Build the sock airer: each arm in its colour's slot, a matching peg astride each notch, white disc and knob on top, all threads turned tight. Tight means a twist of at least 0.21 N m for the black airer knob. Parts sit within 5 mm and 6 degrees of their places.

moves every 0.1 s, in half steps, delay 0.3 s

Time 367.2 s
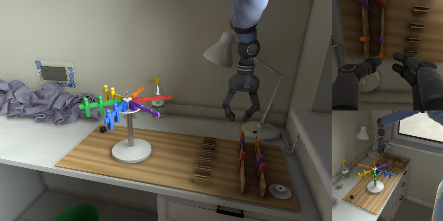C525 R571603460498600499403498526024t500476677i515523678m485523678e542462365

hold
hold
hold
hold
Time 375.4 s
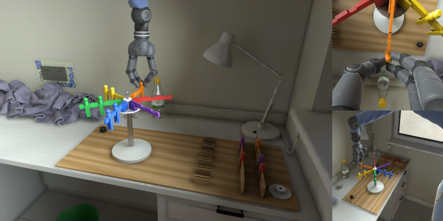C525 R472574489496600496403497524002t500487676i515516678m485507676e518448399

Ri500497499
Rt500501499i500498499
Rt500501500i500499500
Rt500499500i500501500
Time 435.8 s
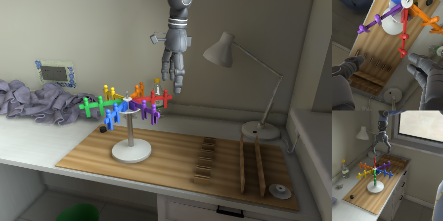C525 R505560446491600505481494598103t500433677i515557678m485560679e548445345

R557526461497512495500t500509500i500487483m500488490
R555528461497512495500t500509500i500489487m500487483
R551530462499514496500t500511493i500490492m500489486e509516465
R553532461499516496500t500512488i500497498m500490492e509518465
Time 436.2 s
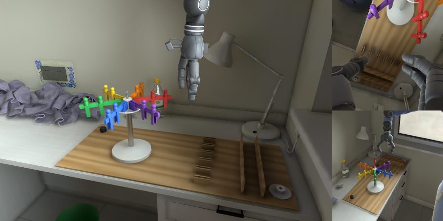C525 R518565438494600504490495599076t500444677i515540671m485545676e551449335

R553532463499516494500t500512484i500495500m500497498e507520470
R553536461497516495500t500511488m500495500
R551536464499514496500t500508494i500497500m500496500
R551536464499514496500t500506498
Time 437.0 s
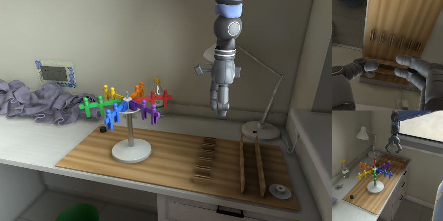C525 R542581423499600502512498599035t500469659i515527660m485527660e555457320

R549538464501514494500t500503499
R549540464499514494500
R550540466499514496500m500501500e502526483
R550538466501514496500e502532481
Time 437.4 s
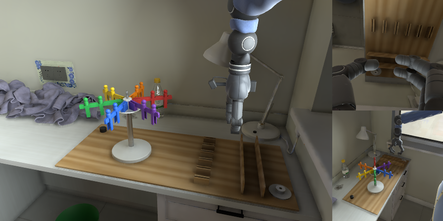C525 R554590416502600501523498597032t500471659i515526660m485525660e556462314

R549540462501514496500
R549540464501514494500
R547540465501512496500
R548538467501510496500
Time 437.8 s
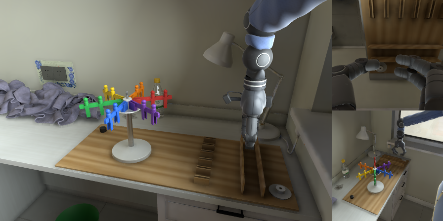C525 R566601407505600500534498594032t500472659i515526660m485527660e556469308

R549542464499510496500
R546542469501510496500
R542544470501510496500
R539544471501508496500
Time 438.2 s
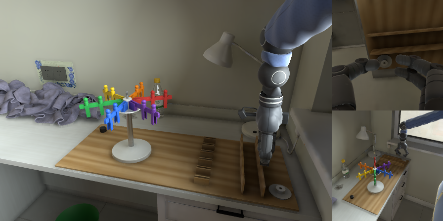C525 R576609401508600499541497591032t500472659i515526660m485527660e556471306

R530542477
R521538483502504498500
R510528492
R503520493
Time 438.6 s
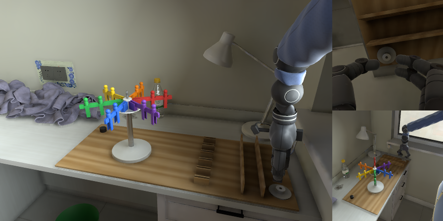C525 R585619395510600499547497588032t500472659i515526660m485527660e556474306

R497508497
hold
hold
hold
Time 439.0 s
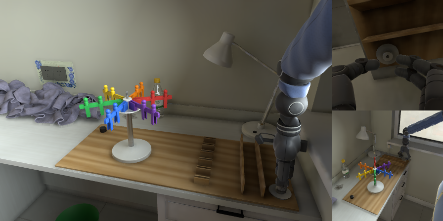C525 R588626394510599499548496588032t500472659i515526660m485527660e556476307

hold
R498514500
R498532500
R498538498
R498532498
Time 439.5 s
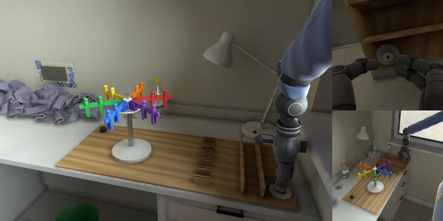C525 R588626394510599499548496588032t500472659i515526660m485527660e556476307

R498518498
hold
hold
Rt500504500i500496500m500496500
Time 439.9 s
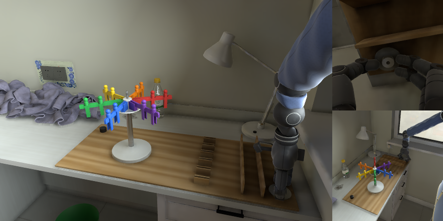C525 R588634394510599499548496588032t500472659i515526660m485527660e556480312

Rt500505500i500495500m500495500
Ri500495500m500495500
Rt500503500i500495500m500495500
Rt500503500i500495500m500495500
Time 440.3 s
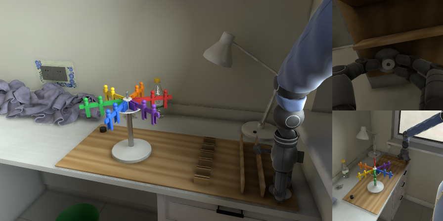C525 R588635394510599499548496588030t500473659i515526660m485526660e556479312

Rt500503500i500495500m500495500
Rt500498500i500501500m500495500
Rt500500499i500499499m500499499
Rt500503498i500497498m500499498
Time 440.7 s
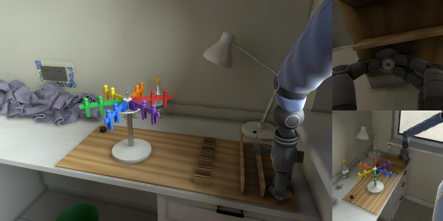C525 R588635394510599499548496588019t500477659i515520660m485519660e556480312

Rt500503499i500498499m500500499
hold
Ri500498500m500499500
hold
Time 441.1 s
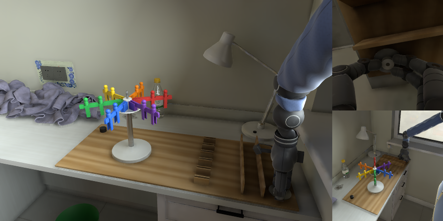C525 R588635394510599499548496588019t500477658i515519660m485518660e556480312

hold
R498472498t500503499i500497499m500498499
R494444499
R481414506
R464400514t500503499
R440402526498500500500i500496498m500497499
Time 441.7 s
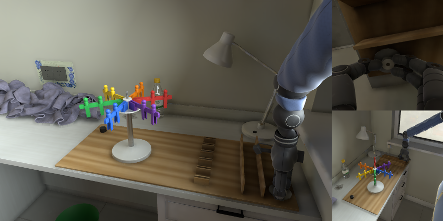C525 R588633394510599499548496588018t500478659i515519660m485518660e556479311

R418414535e502478508
R403422544
R399428545m500498499
R398430546
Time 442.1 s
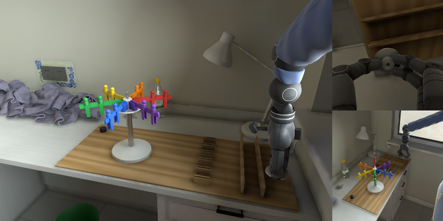C525 R581614397511599500548495588018t500478659i515519660m485518660e556475303

R398430546
R396432546e497482550
R394432547e498476554
R396432546e495476561
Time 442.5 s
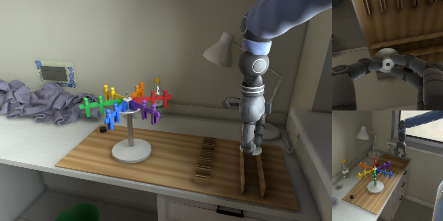C525 R561599406511599499548495588018t500478659i515518660m485518660e556471307

R398432546e494478563
R398434546e492476565
R396436546e488476574
R392436547e485472579
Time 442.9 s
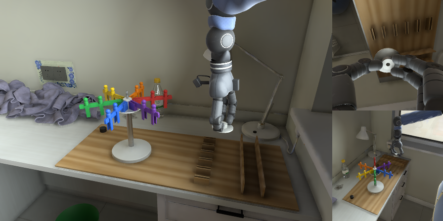C525 R540585416511599499548495588018t500478659i515518660m485518660e556466317

R394440547e482474582
R392444547e477472587
R390448549e471464591
R392456547e467462589
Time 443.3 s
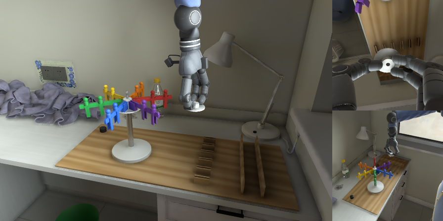C525 R519572425511599499548496588018t500478659i515518660m485518660e553461332

R390462547e458442594
R390476547e444418599
R390486547e442436597
R401500543e453488584
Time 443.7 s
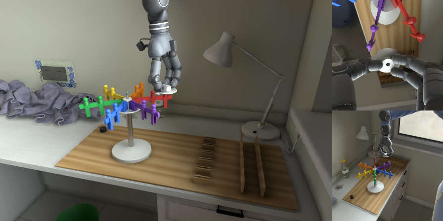C525 R496562436511599499548496588018t500478659i515518660m485518660e547453352

R418510535e464518570
R432518528e477546554
R449524520e494578536
R468532511500498502500e502584520
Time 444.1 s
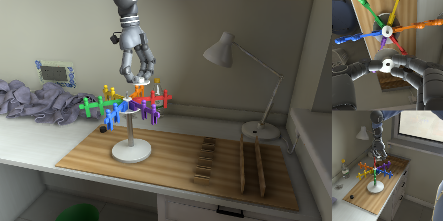C525 R474559446511599498548496588018t500478659i515518660m485518660e535441373

R483524506e502554510
hold
R496496499502500500500
hold
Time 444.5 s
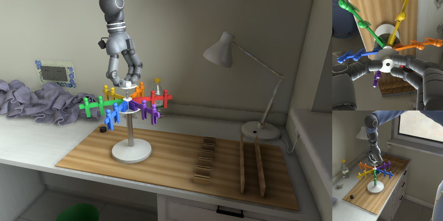C525 R463565451510599498547497588018t500478659i515518660m485518660e531453383

hold
R498504498502500500500
R498510498504500501500e506498490
R498512498e505496493
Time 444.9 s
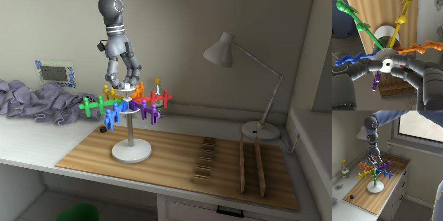C525 R462566451510599499547497588018t500478659i515518660m485518660e531455384

R498510498e503496495
R497514497
R498518498e498502502
R498520498e498498502
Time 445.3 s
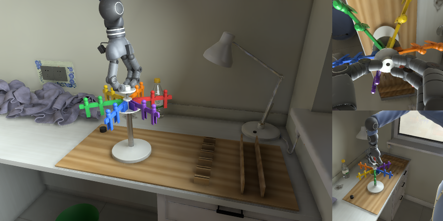C525 R462568451509600500547495588018t500478659i515518660m485518660e532455383

R498522498e498500502
R498518498e498506502
R498510498
R498504498
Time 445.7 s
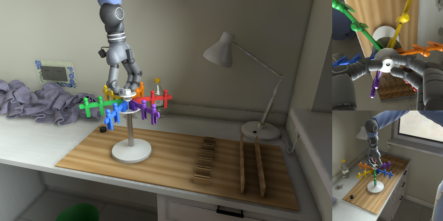C525 R462572451509600500547495588018t500478659i515518660m485518660e531454384

R498502498
hold
R496498499
hold
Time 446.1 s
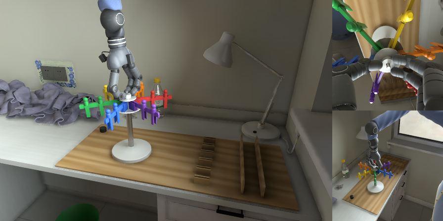C525 R462576451509600500547495588018t500478659i515518660m485518660e531454384

hold
Rt500502499i500496498m500499500
Rt500501500i500498499
Rt500499500i500501500m500501500
Rt500498500i500502500m500502500
Rt500497500i500504500m500503500
Rt500496500i500504500m500504500
Rt500495500i500506500m500507500
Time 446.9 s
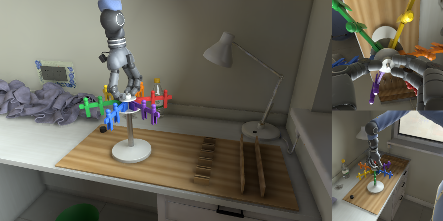C525 R462576451509600501547495588020t500476659i515519660m485518660e531455385

Rt500497500
Rt500499500
hold
R498496498
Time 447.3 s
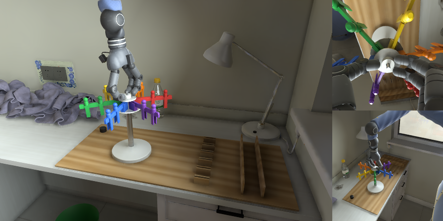C525 R462576451509600500547495588031t500472659i515525660m485525660e531455385

R498486498
R498470498
R498456498e511500485
R497450497e510512488
R497454497e508512490
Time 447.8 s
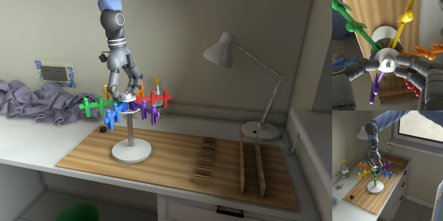C525 R462575451509600500547495588032t500472659i515526660m485526660e531454384

R496462499e506506492
R496478499e505506495
hold
R498496498
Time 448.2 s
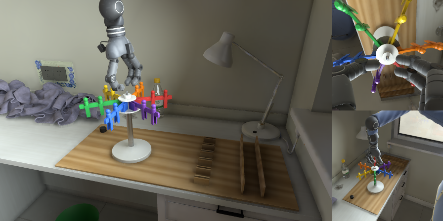C525 R462566451509600501547495588032t500472659i515526660m485526660e532454382

hold
hold
Rt500495505i500505505m500505505
Rt500480515i500523515m500523515
Rt500455520i500545519m500546519
